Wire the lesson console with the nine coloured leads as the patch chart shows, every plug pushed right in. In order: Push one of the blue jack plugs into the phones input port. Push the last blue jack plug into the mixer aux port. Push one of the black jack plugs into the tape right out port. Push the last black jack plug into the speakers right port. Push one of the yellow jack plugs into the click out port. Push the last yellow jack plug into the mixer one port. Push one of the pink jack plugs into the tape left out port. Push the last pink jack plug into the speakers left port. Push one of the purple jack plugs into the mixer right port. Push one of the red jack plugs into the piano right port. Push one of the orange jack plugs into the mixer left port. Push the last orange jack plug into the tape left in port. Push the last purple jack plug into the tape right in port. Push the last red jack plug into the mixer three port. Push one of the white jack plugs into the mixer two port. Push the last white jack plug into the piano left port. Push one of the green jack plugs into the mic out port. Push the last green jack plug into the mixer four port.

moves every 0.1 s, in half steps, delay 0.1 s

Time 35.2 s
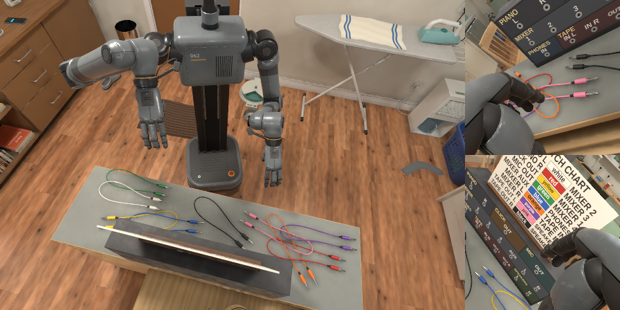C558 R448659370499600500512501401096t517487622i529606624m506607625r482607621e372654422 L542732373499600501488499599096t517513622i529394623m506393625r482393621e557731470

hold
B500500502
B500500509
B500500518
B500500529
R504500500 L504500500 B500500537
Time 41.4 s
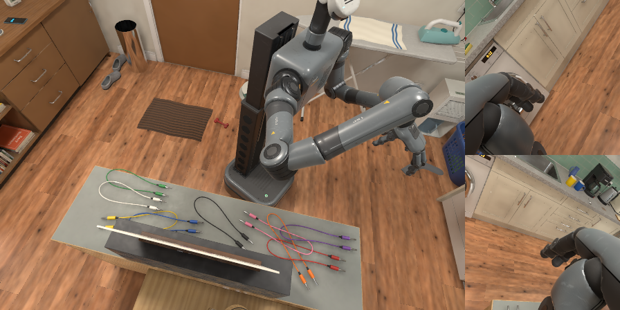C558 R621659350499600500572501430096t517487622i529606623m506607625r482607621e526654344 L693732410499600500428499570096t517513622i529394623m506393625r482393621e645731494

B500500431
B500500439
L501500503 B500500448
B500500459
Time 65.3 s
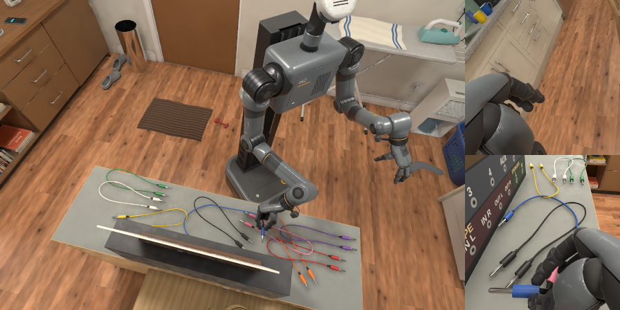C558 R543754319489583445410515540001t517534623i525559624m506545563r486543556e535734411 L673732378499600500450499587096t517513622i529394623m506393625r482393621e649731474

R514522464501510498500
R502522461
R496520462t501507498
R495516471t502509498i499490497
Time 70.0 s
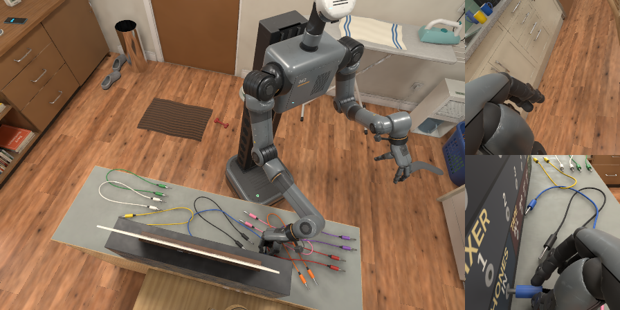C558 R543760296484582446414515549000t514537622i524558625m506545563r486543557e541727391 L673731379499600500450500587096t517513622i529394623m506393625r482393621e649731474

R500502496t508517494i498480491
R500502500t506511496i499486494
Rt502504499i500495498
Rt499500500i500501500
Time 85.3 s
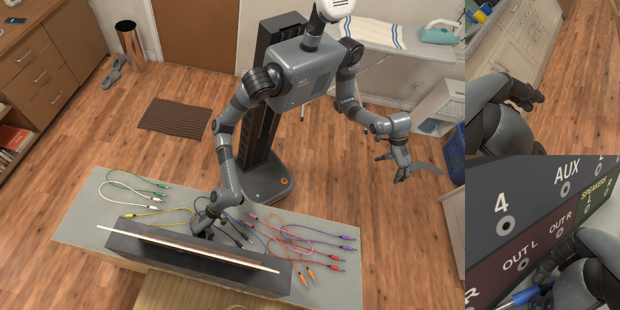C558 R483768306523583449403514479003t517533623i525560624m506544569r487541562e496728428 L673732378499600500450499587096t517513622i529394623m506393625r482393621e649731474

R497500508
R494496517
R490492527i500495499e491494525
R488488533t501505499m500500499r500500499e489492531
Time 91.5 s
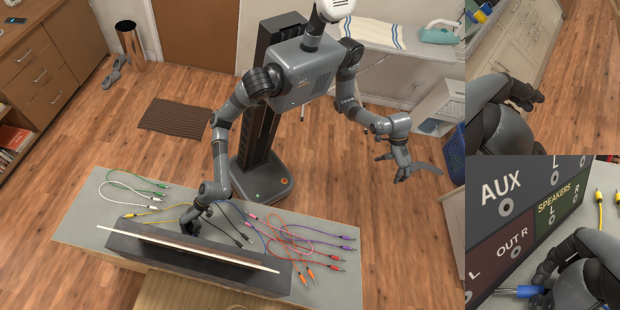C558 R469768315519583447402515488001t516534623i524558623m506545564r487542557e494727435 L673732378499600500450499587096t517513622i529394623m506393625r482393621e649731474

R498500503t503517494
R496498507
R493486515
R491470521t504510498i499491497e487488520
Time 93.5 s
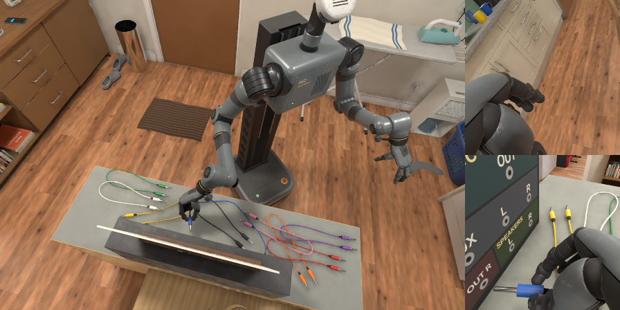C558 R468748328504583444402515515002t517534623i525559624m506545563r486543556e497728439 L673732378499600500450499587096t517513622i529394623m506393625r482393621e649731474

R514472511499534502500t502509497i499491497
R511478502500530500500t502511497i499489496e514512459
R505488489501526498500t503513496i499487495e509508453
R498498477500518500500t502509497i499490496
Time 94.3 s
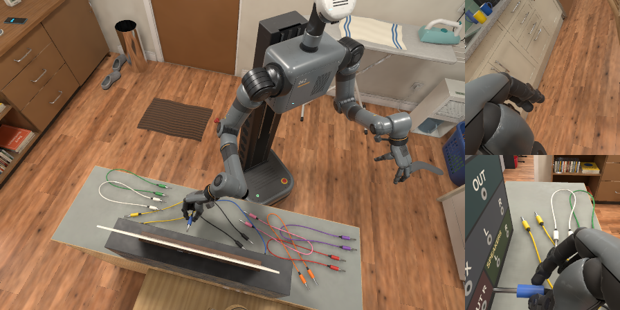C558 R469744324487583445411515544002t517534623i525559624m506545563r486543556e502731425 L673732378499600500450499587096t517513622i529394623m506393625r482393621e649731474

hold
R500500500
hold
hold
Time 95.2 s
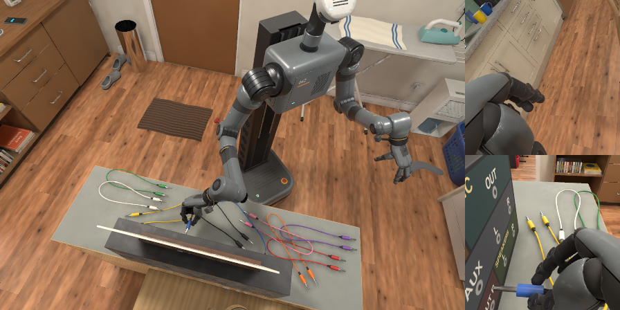C558 R468744321487583446411514543002t517534623i525559624m506545563r486543556e501731421 L673732378499600500450499587096t517513622i529394623m506393625r482393621e649731474

R496500481
R496500483
R497500486
R499502487
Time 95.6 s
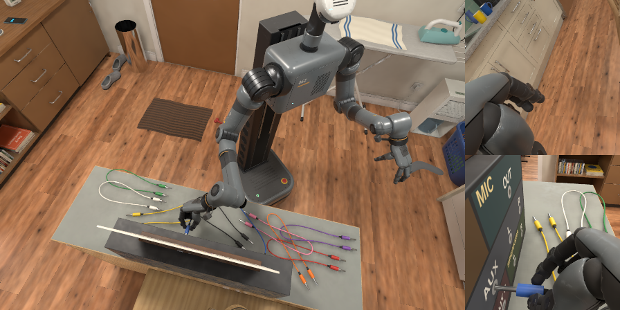C558 R467744316488584447411514543002t518534623i525559624m506545563r486543556e501730416 L673732378499600500450499587096t517513622i529394623m506393625r482393621e649731474

R498502489
hold
R499500497t501508498i499492497
Rt502510497i499490496
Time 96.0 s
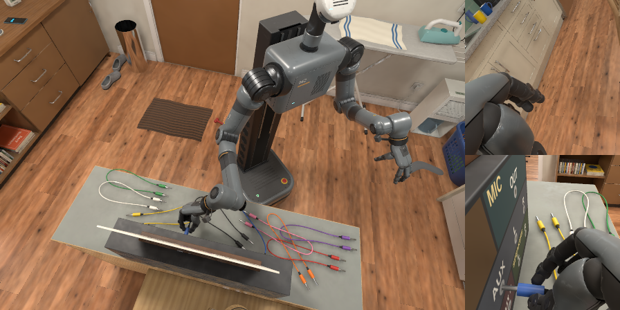C558 R466744315488584447411514543002t517534623i525559624m506545563r486543556e501730415 L673732378499600500450499587096t517513622i529394623m506393625r482393621e649731474

Rt502512496i499488495
Rt503514495i499486494
Rt504518494i499483493
Rt504519493i499482492
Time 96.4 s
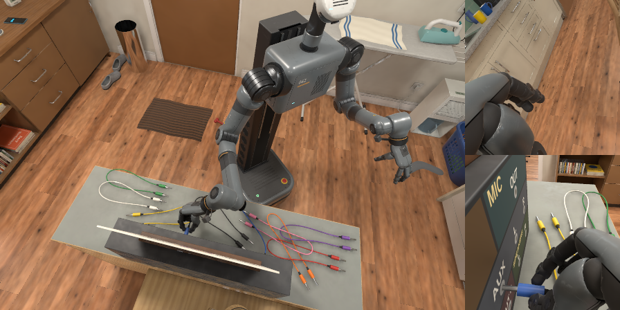C558 R466744314488584447411514543001t517535623i525558624m506545563r486543556e501730415 L673732378499600500450499587096t517513622i529394623m506393625r482393621e649731474

R500500496i499481492
R501500491t504519493
R500500488
R500500486
R501500484
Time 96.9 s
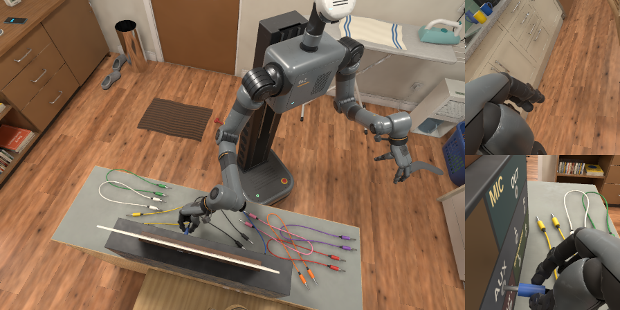C558 R466744314487584448411514543000t516535622i525558624m506545563r486543556e501729414 L673732379499600500450500587096t517513622i529394623m506393625r482393621e649731474

hold
hold
hold
R500502496
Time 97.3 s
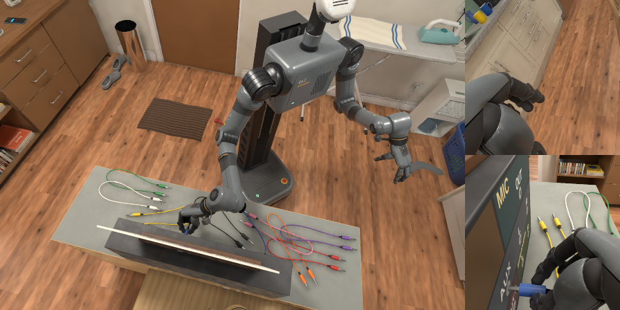C558 R466744313487584447411514543000t516536622i525559624m506545563r486543556e501729413 L673732378499600500450500587096t517513622i529394623m506393625r482393621e649731474

R500500500t504513496i499487495
Rt502504499i500495499
Rt500499500i500501500
R502502504498504496500
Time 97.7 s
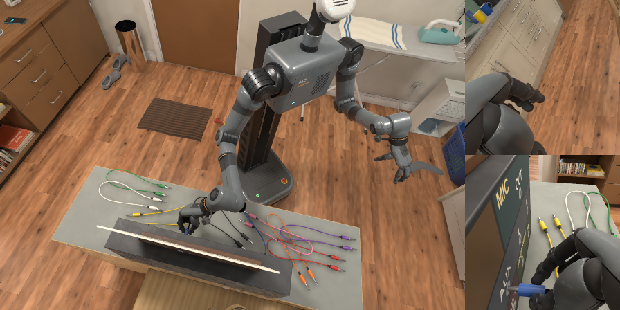C558 R466744313488584447411514543001t516535623i525560625m506545563r486543556e501729413 L673732378499600500450499587096t517513622i529394623m506393625r482393621e649731474

R502504511497510493500e503502502
R503504518497516491500
R501504520497516491500
R503504518495514492500
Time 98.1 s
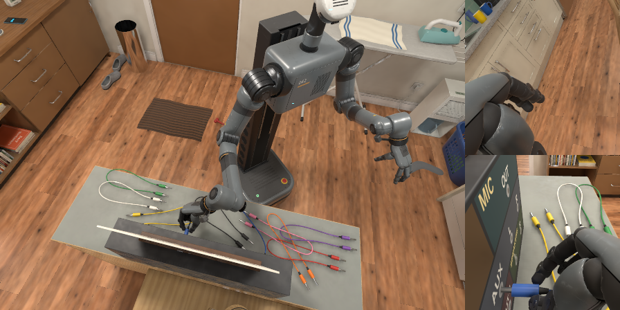C558 R467744316488583446416520551003t516533623i525561624m506545563r486543556e503730414 L673732378499600500450499587096t517513622i529394623m506393625r482393621e649731474

R501504513496512495500
Ri500499500
R499502502t500498500i500501500m500499505r500499504
Rm500498507r500498506
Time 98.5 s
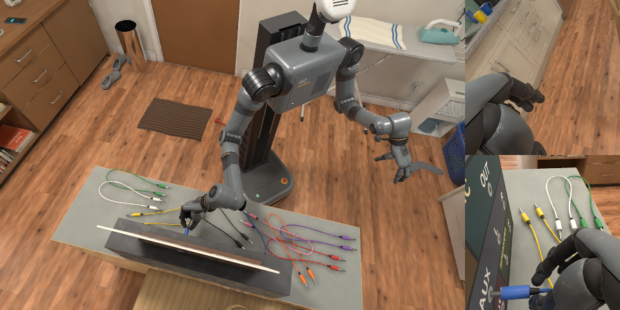C558 R467745317487583445420523555002t516534623i525560624m506545564r486543556e505731414 L673732378499600500450499587096t517513622i529394623m506393625r482393621e649731474

Rt501502501i500498501m500499510r500498510
Ri500498501m500500507r500499507
Ri500496501
Rt500505500i499494500
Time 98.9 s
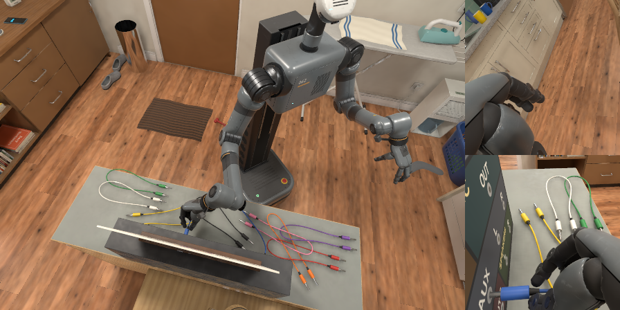C558 R467745318487583445420523555000t517535624i524558625m506544574r487540567e504731414 L673732378499600500450499587096t517513622i529394623m506393625r482393621e649731474

Rt501500500i499494500
Rt500501499
Rt501505498i500495497m500500499r500500499
Rt501509497i500493496m500500497r500500497
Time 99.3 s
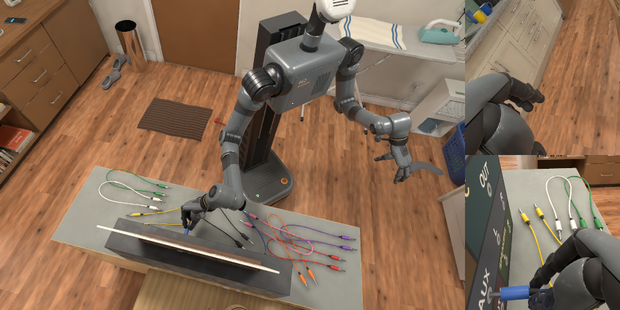C558 R467745318487583445420523555000t516535623i524554625m506544574r487540567e504731414 L673732378499600500450499587096t517513622i529394623m506393625r482393621e649731474

Rt501509498i499492497
Rm500500497r500500497
Rm500500497r500500497
Rt501508498i499492497m500500497r500500497
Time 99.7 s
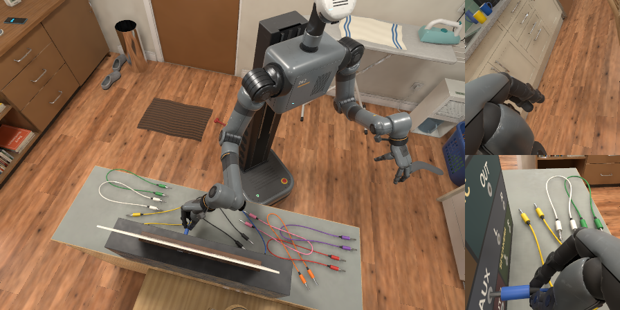C558 R467745317487583445420523555000t516537623i524554625m506544571r487540563e504731414 L673732378499600500450499587096t517513622i529394623m506393625r482393621e649731474

Rt502511497i499490496m500500497r500500497
R499500497t503515495i499485493m500500497r500500497
R500498493t503516495i499484493m500500497
R500498488t503516494m500500497r500501498
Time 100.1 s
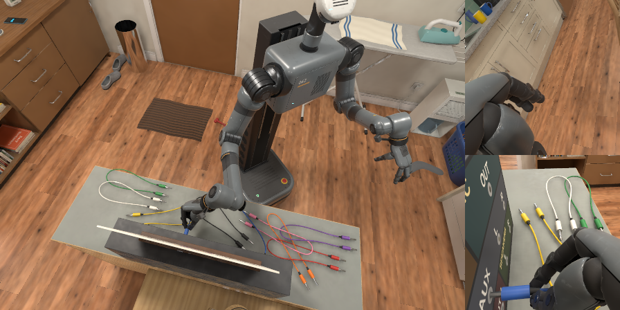C558 R466745317487583446420523555000t515538623i524553625m506544567r487540559e504731414 L673732378499600500450499587096t517513622i529394623m506393625r482393621e649731474

R501498484498500499500t503518494i498482492m500500497
R501500479t504519493i498480491m500501498r500501498
R501500477r500501499
R500500474i498478490r500501499
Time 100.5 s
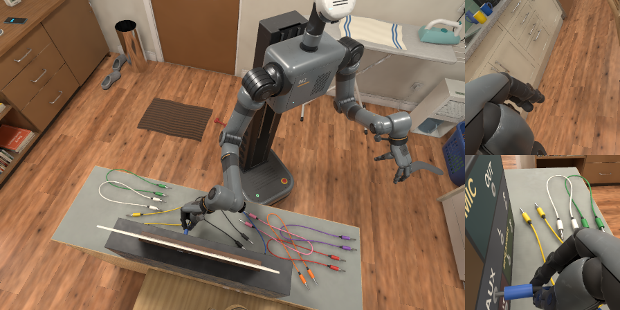C558 R466745316487583446420523556000t513541622i524555626m506545564r487542557e505731412 L673731379499600500450500587096t517513622i529394623m506393625r482393621e649731474

R499500468
R498500466 L500502496
R498500466
R497504475
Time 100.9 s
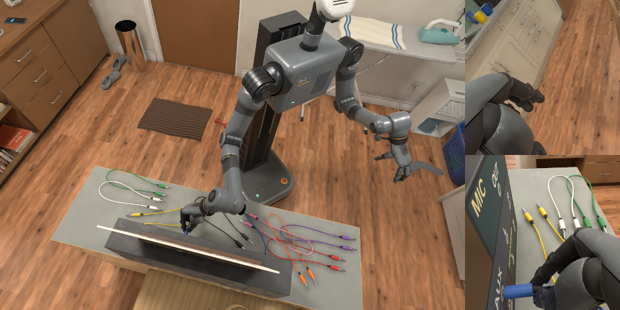C558 R466745313486583446421524556000t514542622i524555626m506545564r486542557e505730409 L673731379499600500450500587096t517513622i529394623m506393625r482393621e649731474

hold
hold
hold
R502500489
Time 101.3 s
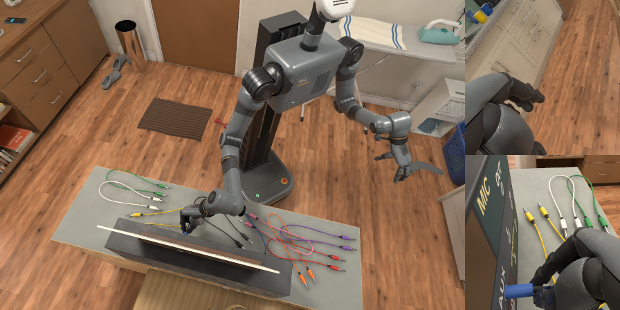C558 R466745313486583446421523556000t513542622i524555626m506545564r486542557e505730409 L673731379499600500450500587096t517513622i529394623m506393625r482393621e649731474

R502500497 L497502493
R502500497t505509496i499485493m500499502r500500502
R502500497500498500500t503496500i500500498m500500506r500498506 L499500497
Rt503487501i501510499m500499510r500498507
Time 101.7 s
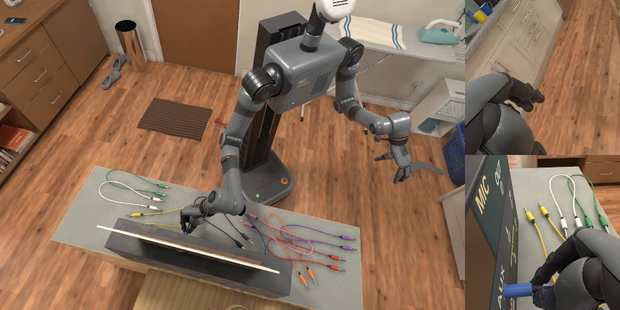C558 R466745313487583446420524556000t515541622i524555625m506544566r487542559e505730410 L673732378499600500450499587096t517513622i529394623m506393625r482393621e649731474

Rt502485502i501511500m500500509r500499506
Rt501486501i501510500r500500505
R499500502t500495500i500504500m500500502r500500503
R498500503 L498500499
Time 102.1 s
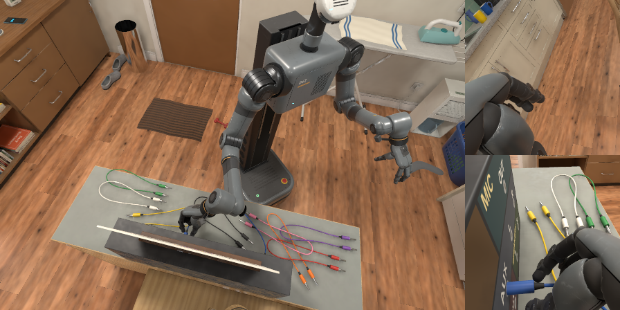C558 R467745312487583445420524555013t517525623i525567625m506544575r487540566e505730409 L673732378499600500450499587096t517513622i529394623m506393625r482393621e649731474

Ri500499500
Rt500501500
hold
hold
R502498501 L502500501
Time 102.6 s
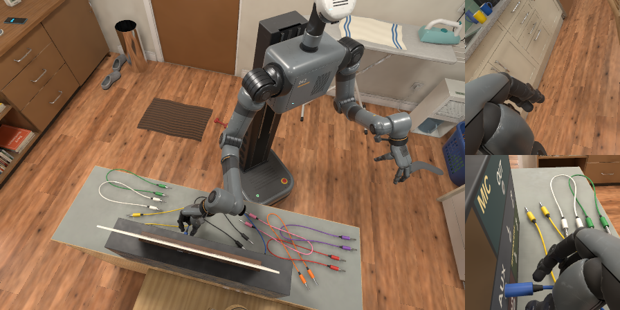C558 R466745313487583445420524555012t517527623i525566625m506544575r487540567e505730410 L673732378499600500450499587096t517513622i529394623m506393625r482393621e649731474

R503492507
R505486515
R506474528e493502519
R511462535500498500500
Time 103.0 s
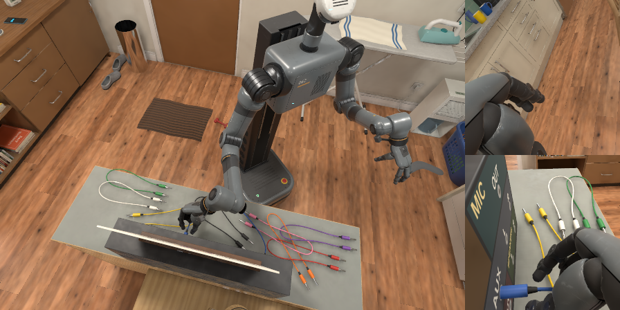C558 R467742316487583445420524555012t517527623i525566625m506544575r487540567e504731412 L673732378499600500450499587096t517513622i529394623m506393625r482393621e649731474

R518464535500492500500
R527474529500484500500
R535488516499474502500
R542498505499466502500
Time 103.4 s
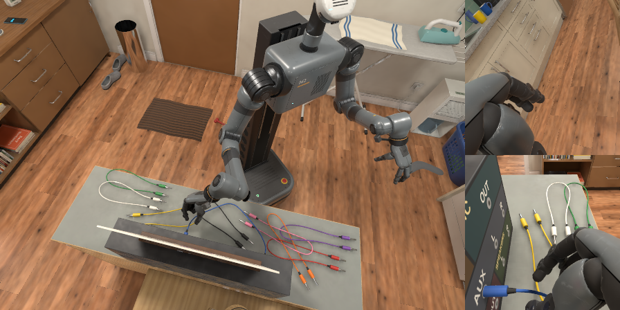C558 R473736322493582444414523545012t517527623i525566625m506544575r487540567e504731419 L673732378499600500450499587096t517513622i529394623m506393625r482393621e649731474

R544508502501462503500e488498545
R543514499501462503500e485496545
R543518497499462502500e488494545
R544522498499460502500
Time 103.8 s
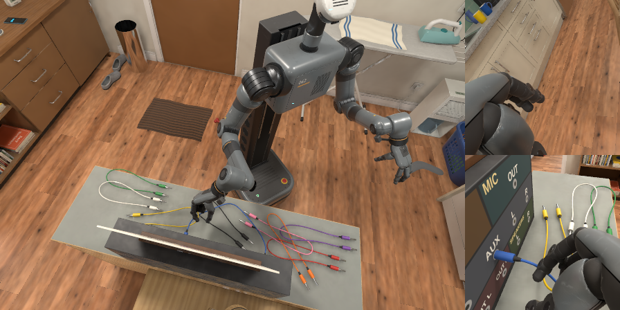C558 R482738322505582443405521523012t517527623i525566625m506544575r487540567e502731426 L673732378499600500450499587096t517513622i529394623m506393625r482393621e649731474

R544524498498460503500
R545524496499460502500
R544522495499462502500
R544522495499462502500e480488528
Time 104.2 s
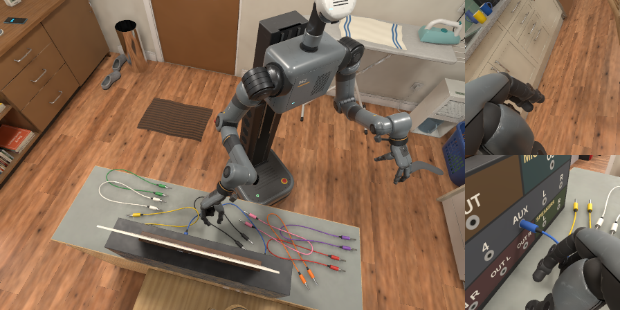C558 R494744322521582447402519490012t517527623i525566625m506544575r487540567e499729436 L673732378499600500450499587096t517513622i529394623m506393625r482393621e649731474

R544524495499460502500
R545524496499460502500
R544522495498462503500
R547522494498462503500
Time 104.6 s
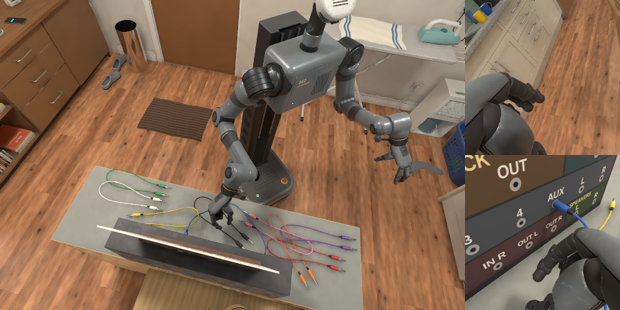C558 R504749321533582454409516462012t517527623i525566625m506544575r487540567e495726441 L673732378499600500450499587096t517513622i529394623m506393625r482393621e649731474

R544526495499464502500
R543530497500468500500e479488503
R540534497500478500500
R535536497500488500500
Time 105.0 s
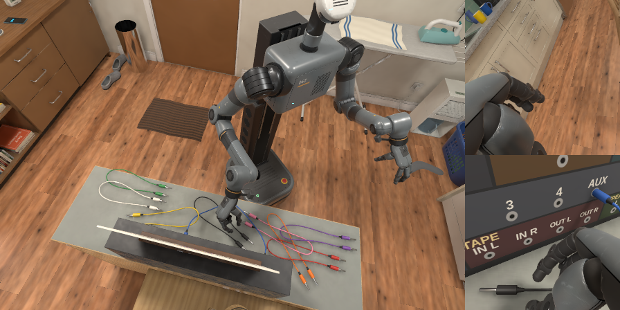C558 R513755321542583462419515443012t517527623i525566625m506544575r487540567e492725442 L673732378499600500450499587096t517513622i529394623m506393625r482393621e649731474

R527530498
R517520499
R507510500500500500500
hold
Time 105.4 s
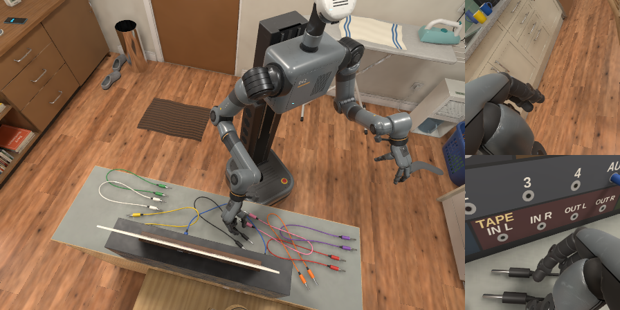C558 R518760320543583463421515441012t517527623i525566625m506544575r487540567e494726442 L673732378499600500450499587096t517513622i529394623m506393625r482393621e649731474

hold
R500500500
Rt500502500i500498500
R502506497t500501500
R504512493t500505499i499494499m500500498r500500498
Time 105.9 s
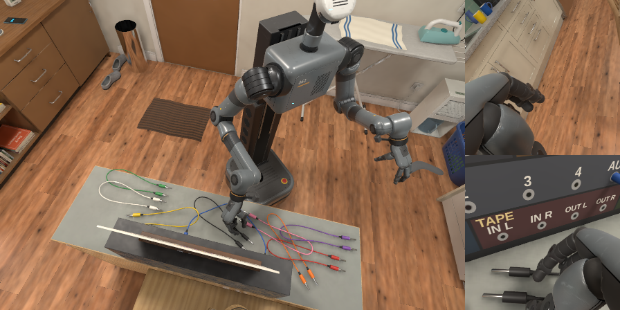C558 R518760320543583463421515441011t517527623i525566625m506544575r487540567e494726442 L673732378499600500450499587096t517513622i529394623m506393625r482393621e649731474

R509518489500498500500t500500501i500499500m500500499r500500501
R511524486t500503499i500497499r500499500
R511524486t500499501i500501501m500500501r500500501
R511520490t500502500i500499500
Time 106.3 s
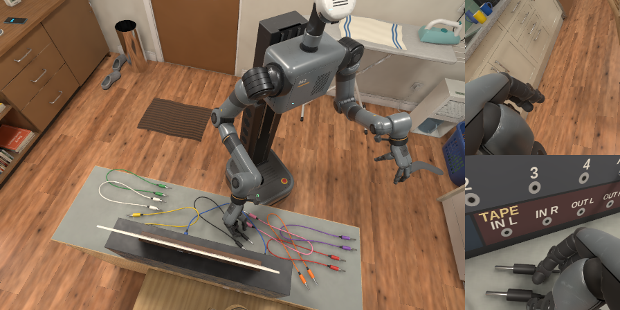C558 R519765318543583464421515440006t517530623i525562624m506544574r487540567e496727439 L673732378499600500450499587096t517513622i529394623m506393625r482393621e649731474

R508518495t500505499i499495499m500500499r500500498
R505516496t500501500i500501500m500500501r500500501
R505510496t500499500m500500501r500500501
R504510498t500498501m500500501r500500501
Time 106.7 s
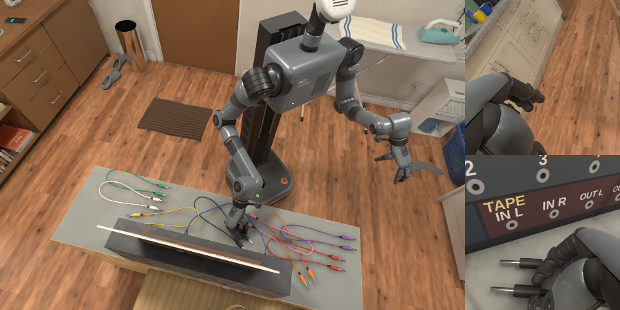C558 R521768316543583463421514440003t517532623i525561624m506544575r487540566e498728438 L673732378499600500450499587096t517513622i529394623m506393625r482393621e649731474

Rt499497501 L500500500
Rt499500501i500500501
Rt500504501i500497501
hold
